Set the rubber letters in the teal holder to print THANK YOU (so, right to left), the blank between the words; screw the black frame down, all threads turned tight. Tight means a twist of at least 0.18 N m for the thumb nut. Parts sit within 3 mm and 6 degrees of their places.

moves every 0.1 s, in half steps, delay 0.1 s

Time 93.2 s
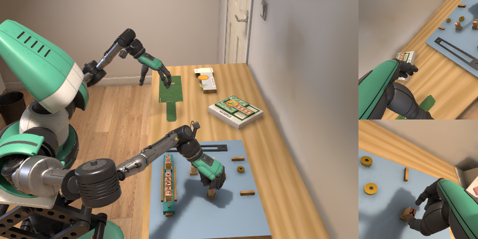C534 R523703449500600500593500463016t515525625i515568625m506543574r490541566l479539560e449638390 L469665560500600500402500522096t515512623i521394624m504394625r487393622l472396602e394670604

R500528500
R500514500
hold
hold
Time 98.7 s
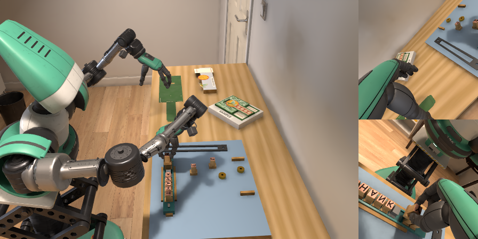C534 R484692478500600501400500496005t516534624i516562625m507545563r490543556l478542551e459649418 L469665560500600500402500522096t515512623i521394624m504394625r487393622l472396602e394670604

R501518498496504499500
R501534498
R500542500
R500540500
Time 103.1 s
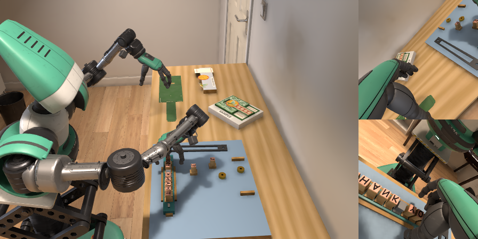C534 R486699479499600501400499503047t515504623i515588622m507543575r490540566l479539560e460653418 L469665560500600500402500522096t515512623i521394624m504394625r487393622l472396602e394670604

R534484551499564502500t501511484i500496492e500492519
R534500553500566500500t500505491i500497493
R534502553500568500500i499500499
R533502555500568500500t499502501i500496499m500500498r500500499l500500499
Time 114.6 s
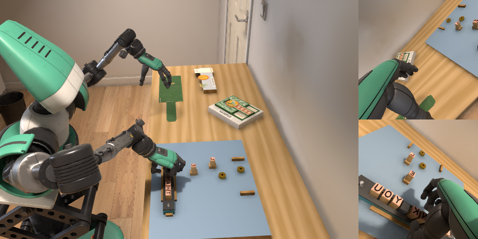C534 R485702466501600505600499503030t516516607i516578608m506544578r490540565l479539558e439621386 L469665560500600500402500522096t515512623i521394624m504394625r487393622l472396602e394670605

Rl500500501
R500496500
hold
hold
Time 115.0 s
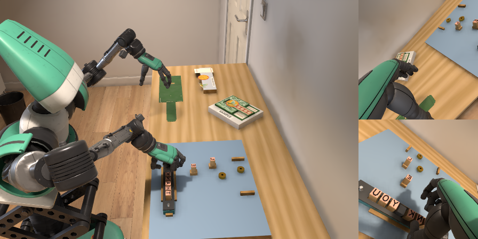C534 R485698466501600505600499503030t516516607i516578608m506543575r490540566l479539559e438619386 L469665560500600500402500522096t515512623i521394624m504394625r487393622l472396602e394670604

hold
Rt501499502i500502504m500500502
Rt502493510i501509513m500502517
Rt502484516i502521516m499521540
Rt498476513i507522511m500545545
Rt499480506i507513504m501554532
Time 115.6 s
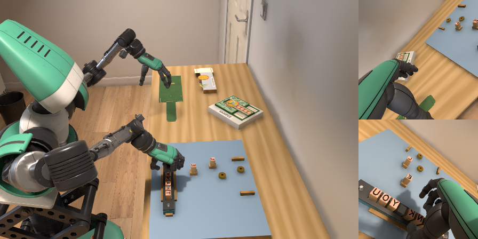C534 R485698466501600505600499503044t518509618i516590621m505546594r490540566l479539559e438619386 L469665560500600500402500522096t515512623i521394624m504394625r487393622l472396602e394670604

Rt498488500m502543511
Ri502502500m501524501
Ri501503499
Rt499501501i501498501m500498500
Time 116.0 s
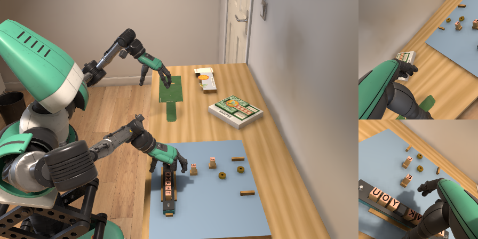C534 R485698466501600505600499503096t516489623i523604625m506603626r490540566l479539559e438619386 L469665560500600500402500522096t515512623i521394624m504394625r487393622l472396602e394670604

R518498502500496500500t499507501i500489501m500490500
R543496504500490500500t500512501i500485501m500488500
R573492509498484499500t500514501m500488500
R595490512497480501500i500491500m500488500e524512523
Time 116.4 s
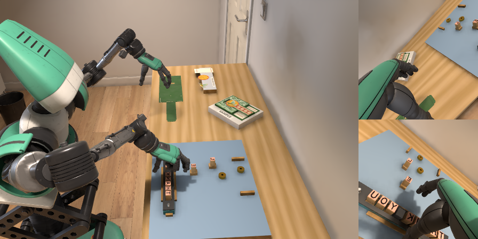C534 R489698467501600505600499506087t515494624i524594626m506597625r490540566l479539559e439620386 L469665560500600500402500522096t515512623i521394624m504394625r487393622l472396602e394670604

R606490514497478501500i500489500m500488500e530516531
R610490514498478499500t500503498i500489500m500488500e533522534
R611490513497478498500t500508500i500489500m500488500e535526537
R613490514497478498500t500511500i500495500m500495500e537528546
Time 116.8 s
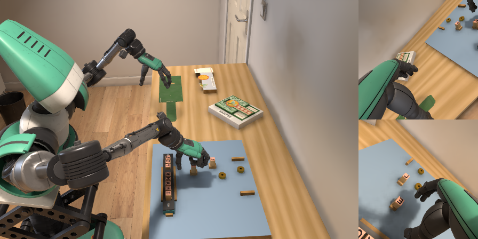C534 R509696469499600503598500521062t515505625i524581626m506582625r490540566l479539559e444624392 L469665560500600500402500522096t515512623i521394624m504394625r487393622l472396602e394670604

R604496513498478499500t500511500i500496500m500496500
R591506511498482499500t500500499m500499500
R565516507499486497500t500504499i500494499m500495499r500500499l500500499
R537526505499492497500t500503500i500499500m500499500r500500501l501500500
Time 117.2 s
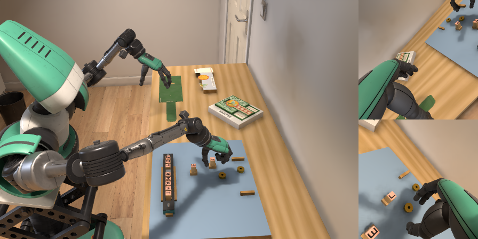C534 R530696472498600500594501535045t515515624i524575626m506575625r490540566l479539559e452631400 L469665560500600500402500522096t515512623i521394624m504394625r487393622l472396602e394670605

R515522503t500505500
Rt500504500i500499500m500499500r499500500
Rt500502500i500501500m500501500
hold
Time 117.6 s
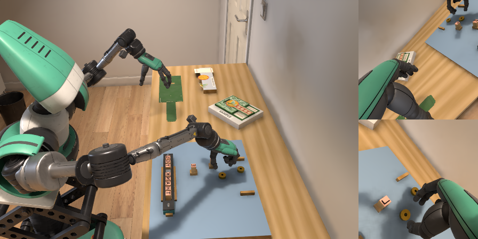C534 R535700473499600500592501538039t515519624i524573626m506573625r490540566l479539559e454635403 L469665560500600500402500522096t515512623i521394624m504394625r487393622l472396602e394670605

hold
R498518499
R498538499
R498552499e503514502
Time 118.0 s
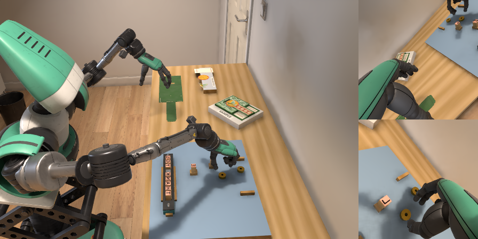C534 R534703473500600500592500538039t515520624i524574625m506574625r490540566l479539559e454637403 L469665560500600500402500522096t515512623i521394624m504394625r487393622l472396602e394670605

R500550500e505510508
R498542499e506512506
R498532499
R500514500
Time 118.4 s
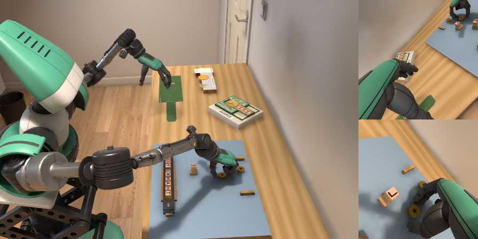C534 R534711472500600500592500538039t515520624i524574625m506574625r490540566l479539559e455639404 L469665560500600500402500522096t515512623i521394624m504394625r487393622l472396602e394670604

R500504500
hold
hold
Rt500504500i500495500m500495500
hold
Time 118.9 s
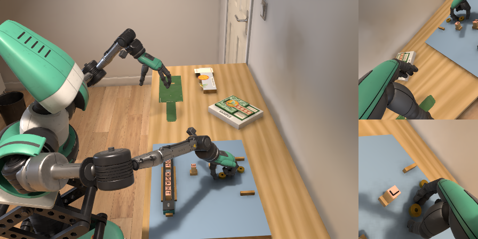C534 R535712472500600500592500538039t515520624i524574625m506574625r490540566l479539559e456640404 L469665560500600500402500522096t515512623i521394624m504394625r487393622l472396602e394670605

Rt500504500i500495500m500495500
Rt500504500i500495500m500495500
Ri500495500m500495500
Rt500503500i500495500m500495500
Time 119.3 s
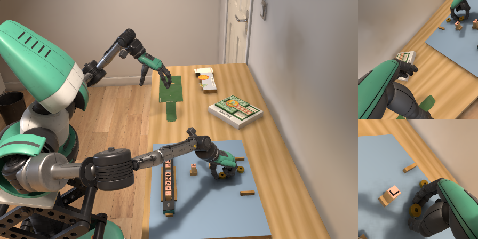C534 R535712472500600500592500538027t515525624i524567626m506567625r490540566l479539559e456640404 L469665560500600500402500522096t515512623i521394624m504394625r487393622l472396602e394670605

Rt500504500i500494500m500495500
Ri500494500m500495500
Rt500501500i500499500m500499500
Rt500506499i499498499m500498499l500500499
